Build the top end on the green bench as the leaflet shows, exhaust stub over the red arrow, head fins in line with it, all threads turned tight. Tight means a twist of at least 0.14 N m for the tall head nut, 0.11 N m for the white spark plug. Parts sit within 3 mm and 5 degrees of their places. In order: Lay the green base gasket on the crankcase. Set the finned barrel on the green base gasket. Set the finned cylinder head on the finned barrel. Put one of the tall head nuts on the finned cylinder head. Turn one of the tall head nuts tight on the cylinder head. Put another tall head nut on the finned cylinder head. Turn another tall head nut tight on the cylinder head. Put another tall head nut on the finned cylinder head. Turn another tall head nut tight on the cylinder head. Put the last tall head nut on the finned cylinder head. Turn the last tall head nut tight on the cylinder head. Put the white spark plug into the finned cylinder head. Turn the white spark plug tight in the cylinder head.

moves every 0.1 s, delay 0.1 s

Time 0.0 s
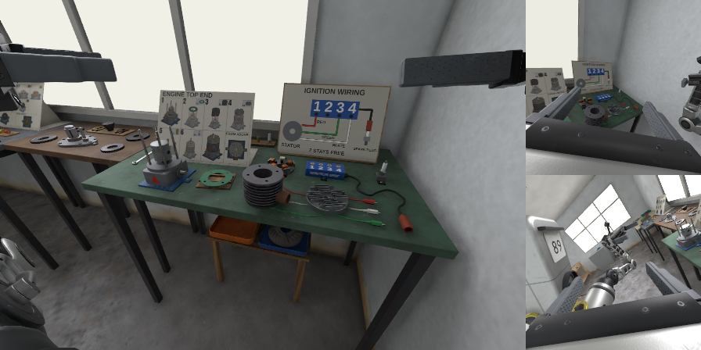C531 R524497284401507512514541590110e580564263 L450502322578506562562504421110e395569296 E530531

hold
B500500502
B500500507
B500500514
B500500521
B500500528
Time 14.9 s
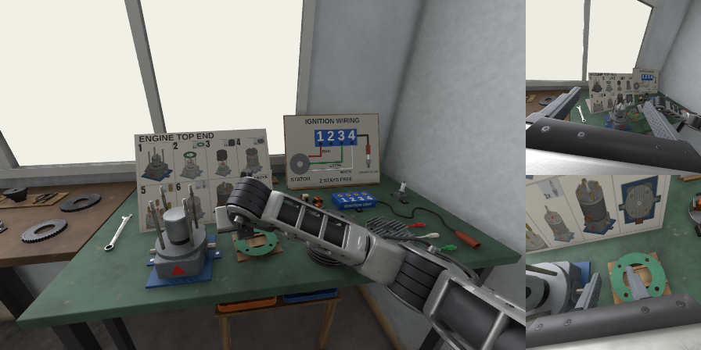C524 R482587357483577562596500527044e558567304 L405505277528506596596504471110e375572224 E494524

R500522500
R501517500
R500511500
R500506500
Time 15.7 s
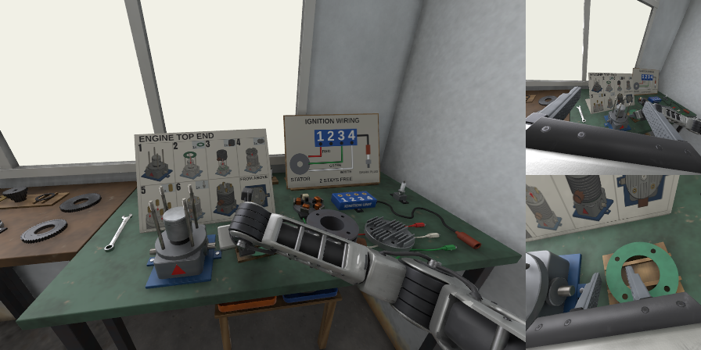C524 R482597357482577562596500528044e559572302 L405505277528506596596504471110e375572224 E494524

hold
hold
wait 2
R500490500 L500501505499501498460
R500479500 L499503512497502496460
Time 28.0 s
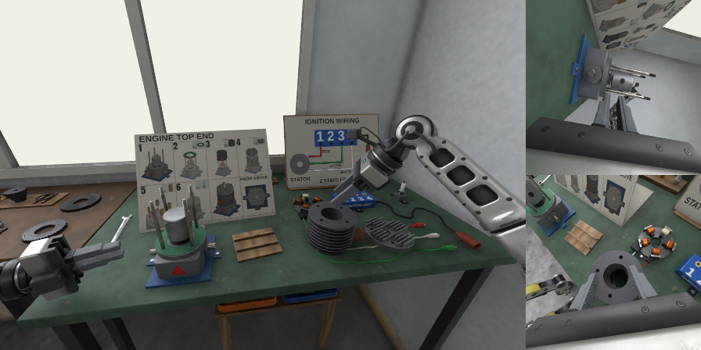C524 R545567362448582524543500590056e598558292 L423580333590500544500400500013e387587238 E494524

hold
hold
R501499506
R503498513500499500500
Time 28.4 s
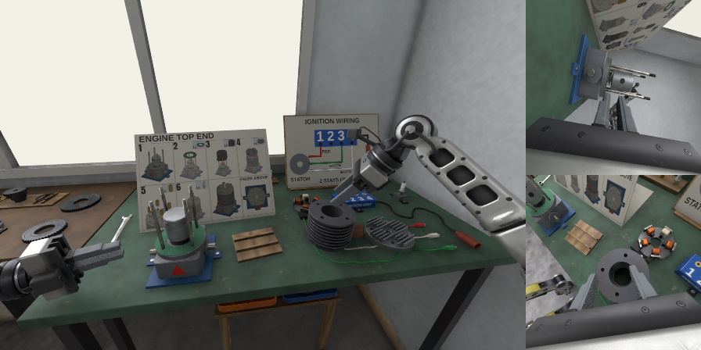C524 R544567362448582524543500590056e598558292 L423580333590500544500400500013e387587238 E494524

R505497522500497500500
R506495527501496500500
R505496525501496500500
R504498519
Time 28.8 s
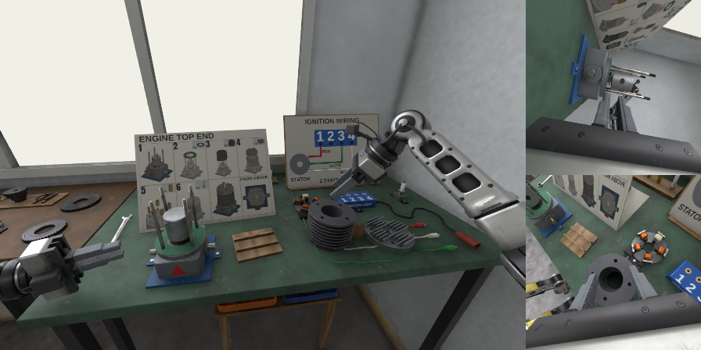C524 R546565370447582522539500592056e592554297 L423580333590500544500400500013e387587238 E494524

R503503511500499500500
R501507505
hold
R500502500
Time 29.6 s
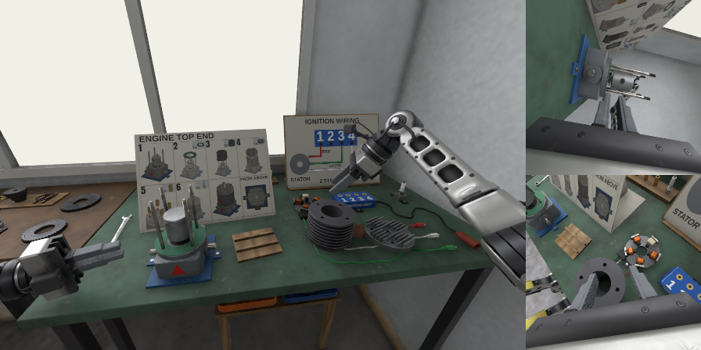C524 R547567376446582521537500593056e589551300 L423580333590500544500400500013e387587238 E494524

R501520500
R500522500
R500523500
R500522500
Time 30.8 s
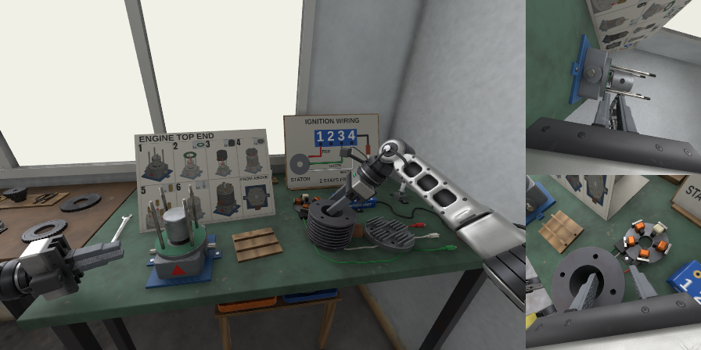C524 R548582376447582521537500593041e590559297 L423580333590500544500400500013e387587238 E494524

R500500500500500500490
R500500500500500501490
R500500500500500501490
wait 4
R500492500
R499483500
R494474498500502500500
R486467495499506500500e496493504
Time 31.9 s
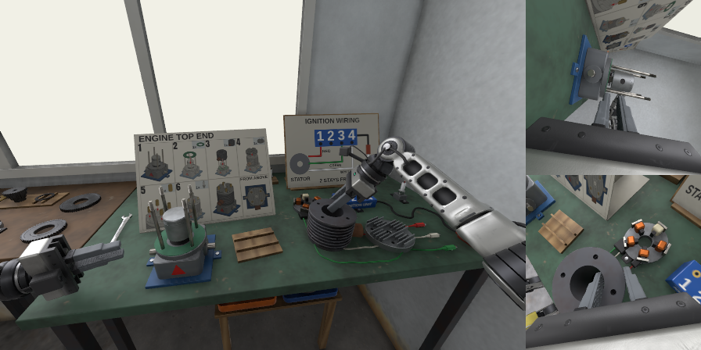C525 R548581376448583521537500593036e590558297 L423580333590500544500400500013e387587238 E494524

R477463491497509499500
R470456489496512499500
R466456486496515499500
R463457485497516499500
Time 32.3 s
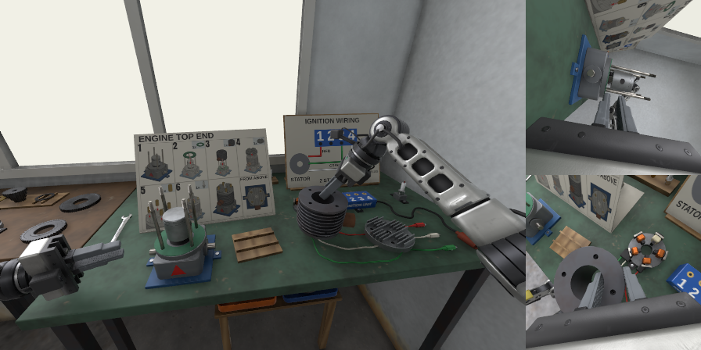C525 R539568373454585525549500587035e587554299 L423580333590500544500400500013e387587238 E494524

R461461485497517499500
R460461486497517499500
R460461485498517500500
R460461485499517501500
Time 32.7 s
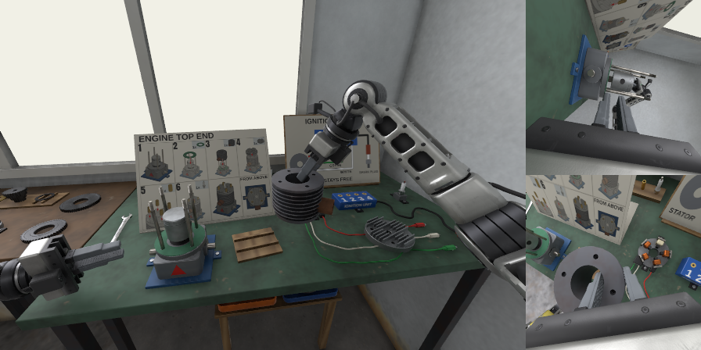C525 R523552368465588533569500573035e579546304 L423580333590500544500400500013e387587238 E494524

R460461484499518502500e473468509 Le500500499
R460462484499518501500e474457505
R460462484500518501500e473453501
R459462484501518502500e468455498
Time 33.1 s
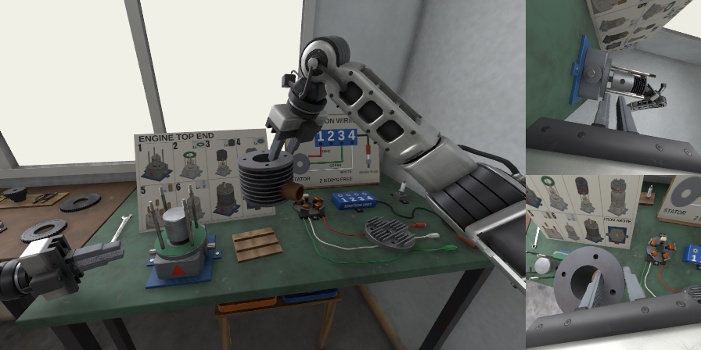C525 R506538362476588540585499552035e567533308 L423580333590500544500400500013e387587238 E494524

R459464484502518502500e465458494
R458468484502518502500e461460490
R458476484503518503500e460467488
R458483484504518503500e458477487
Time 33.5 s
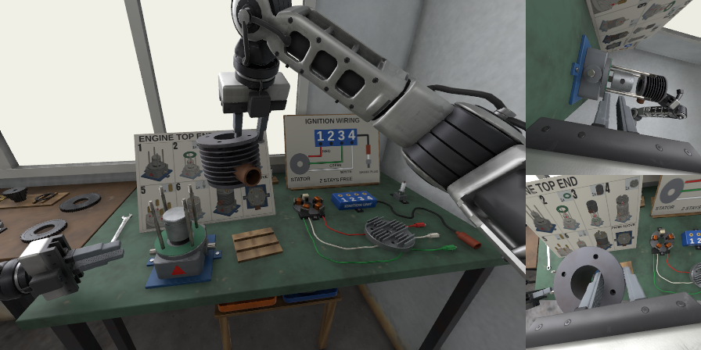C525 R488525356489587547596498527035e551515306 L423580333590500544500400500013e387587238 E494524

R459492484504518503500e456486487
R460497484504517503500e457488484
R465502485504515502500e462488482
R470503487504513502500e468488481
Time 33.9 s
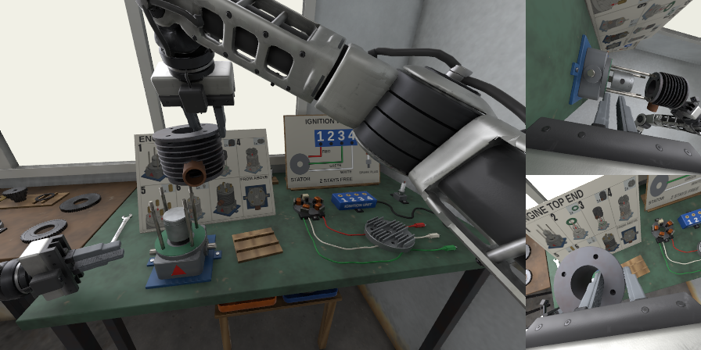C525 R470523350501585553600499500035e532507300 L423580333590500544500400500013e387587238 E494524

R479505491503510502500e476493486
R486506494502506502500e485500492
R493508497501503502500e495504499
R498508498e503504504
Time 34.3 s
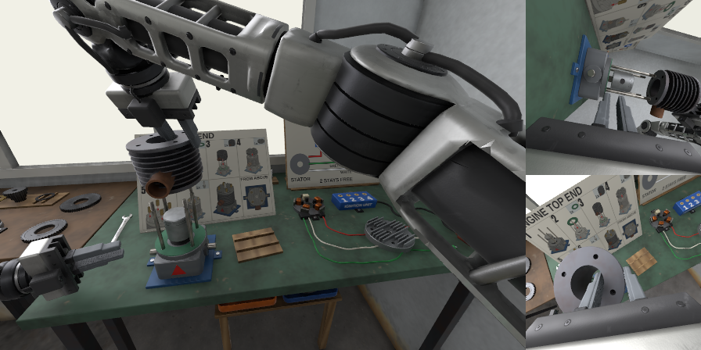C525 R460527346509583555599499485035e520505294 L423580333590500544500400500013e387587238 E494524

R500504499e505502504
Re504500502
hold
R500495498502500502500
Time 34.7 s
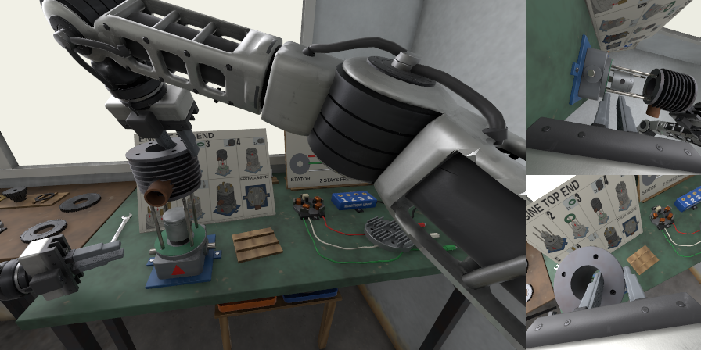C525 R460530346510583555599499484035e520507295 L423580333590500544500400500013e387587238 E494524

hold
hold
hold
hold
R499495498502500503500
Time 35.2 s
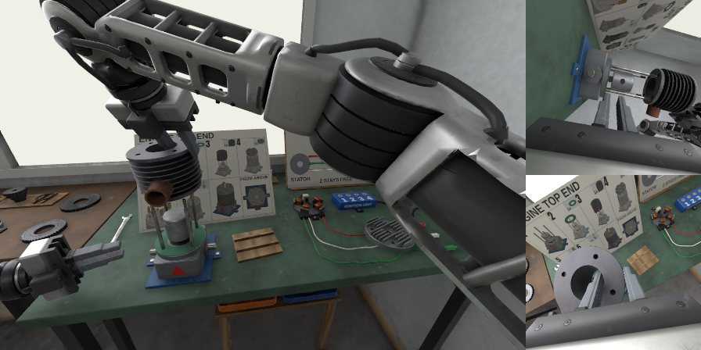C525 R460530346510582556599499484035e521507296 L423580333590500544500400500013e387587238 E494524

hold
R500495499
hold
hold
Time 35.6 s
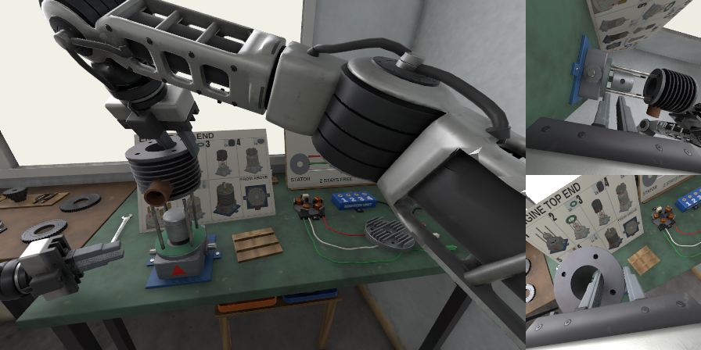C525 R460530346509582557599500484035e521507296 L423580333590500544500400500013e387587238 E494524

hold
R499499498497499504500
R499502498494499507500
R500503498496499506500
R500501499
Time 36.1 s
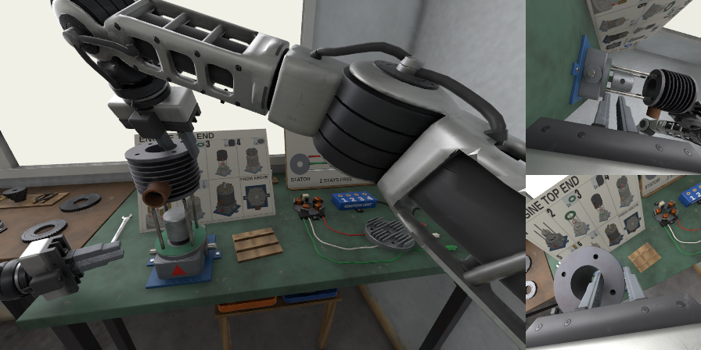C525 R460531345505585552599503485035e522508297 L423580333590500544500400500013e387587238 E494524

R499501498
R499502498
R500501499500500502500
hold
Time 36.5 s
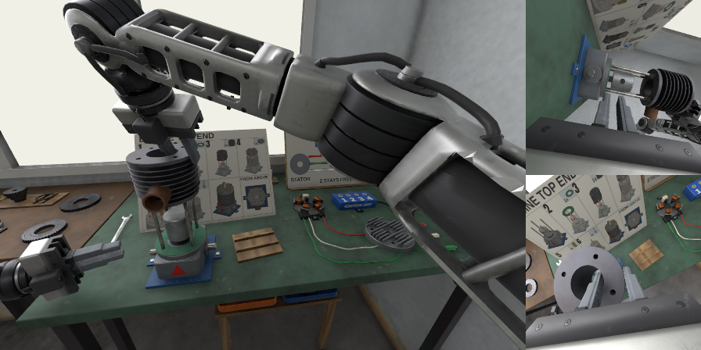C525 R460534345504586552599504485035e524509298 L423580333590500544500400500013e387587238 E494524

hold
hold
R500500498
R500505498
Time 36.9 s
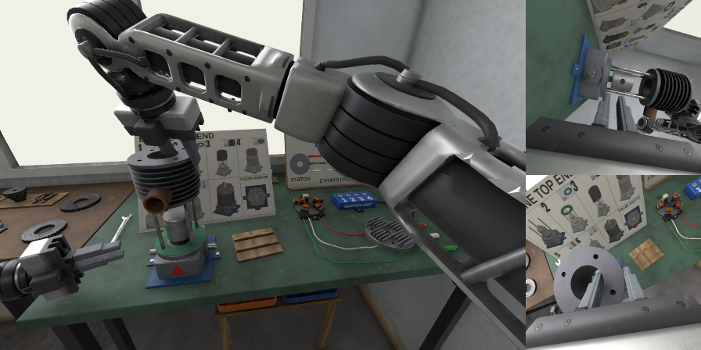C525 R460535345504586551599504485035e524509298 L423580333590500544500400500013e387587238 E494524

R500511498501500502500
R499515499
R499521498
R499524498
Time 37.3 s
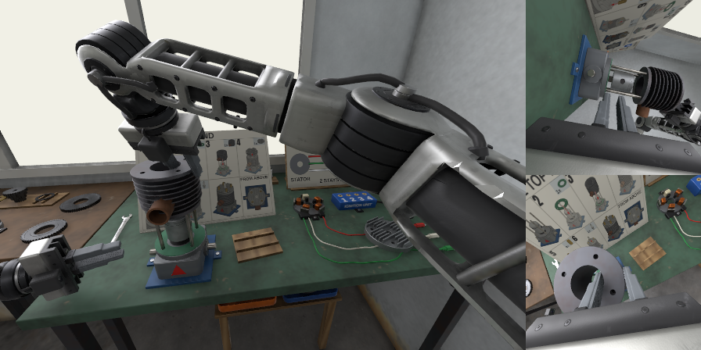C525 R460542345504586551599504485035e525512300 L423580333590500544500400500013e387587238 E494524

R500526499
R500525499
R500525498
R499523498
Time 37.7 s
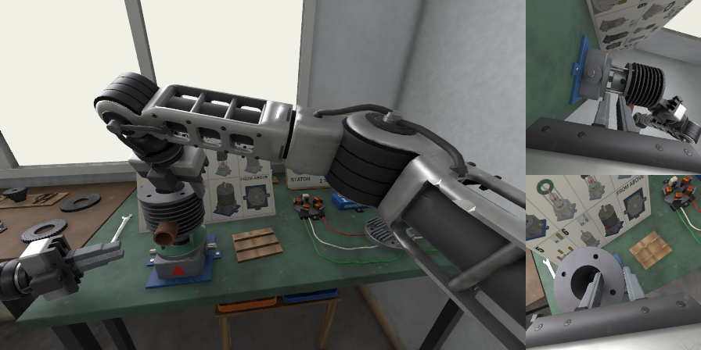C525 R460555345504586551599504485035e528518303 L423580333590500544500400500013e387587238 E494524

R499518498
R499511498
R500506498
R500503499
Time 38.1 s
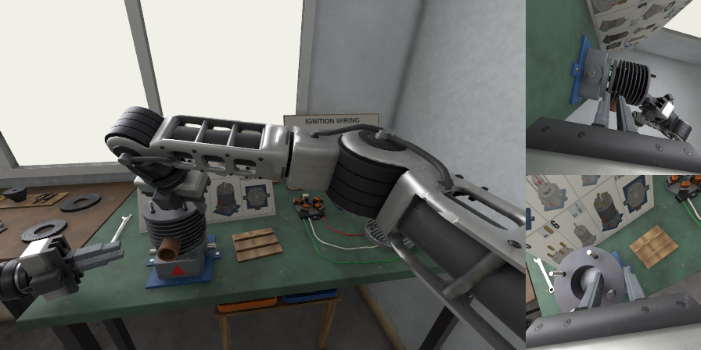C525 R460563345504586551599504485035e528523305 L423580333590500544500400500013e387587238 E494524

R499500499
R499498499501500502500
hold
hold
R500496499
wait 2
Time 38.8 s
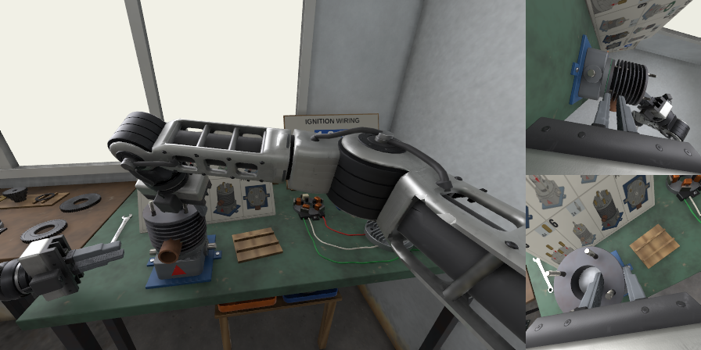C525 R460564345504586551599505486035e529524305 L423580333590500544500400500013e387587238 E494524

hold
R500496498
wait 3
R500496499501500502517
R500499499500500500500
hold
R500504500
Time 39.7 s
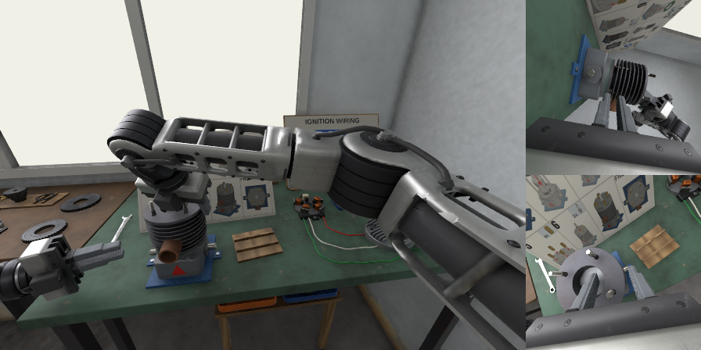C524 R460563345503586552599505485052e529523305 L423580333590500544500400500013e387587238 E494524

hold
R500496500
R500487500
R500474500
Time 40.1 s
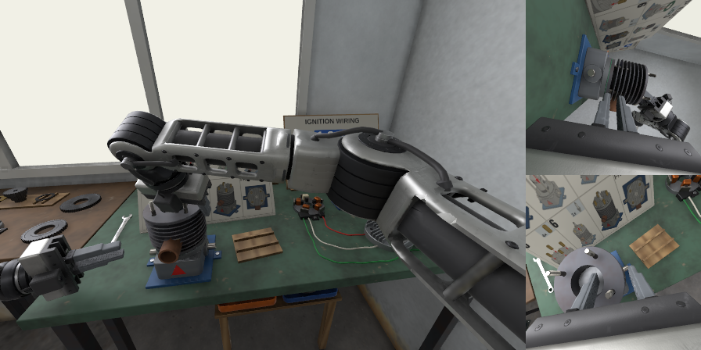C524 R460564345504586551599505485052e529523305 L423580333590500544500400500013e387587238 E494524

R500463500501499500500
R505464501
R515475503501498501500
R528487506501496501500
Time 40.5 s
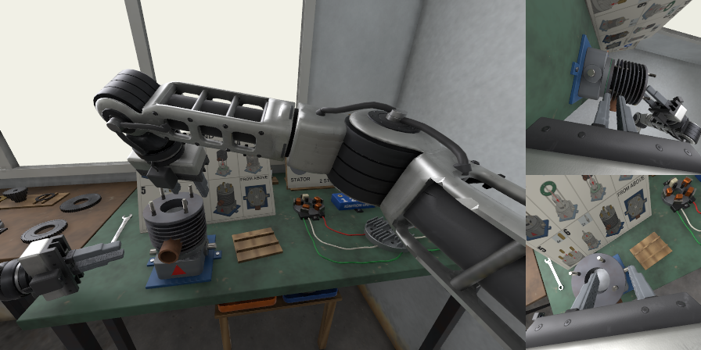C524 R460550345503585552599505486052e529517303 L423580333590500544500400500013e387587238 E494524

R539497508500495500500
R546505509499495499500
R551510509499494499500
R554512510500493499500
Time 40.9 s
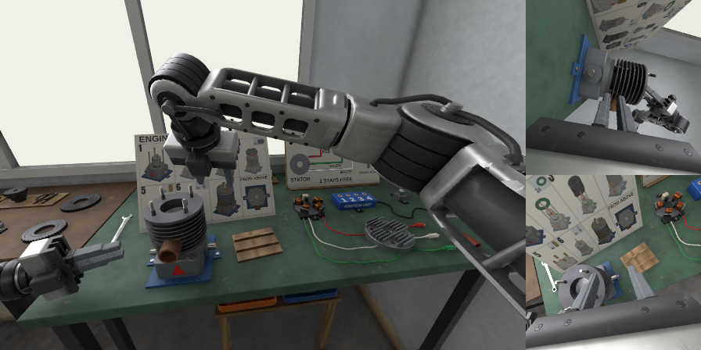C524 R476548348499585553600505493052e545517307 L423580333590500544500400500013e387587238 E494524

R555513510500493499500
R554514510500493499500
R554514510500493499500
R554514510500494500500
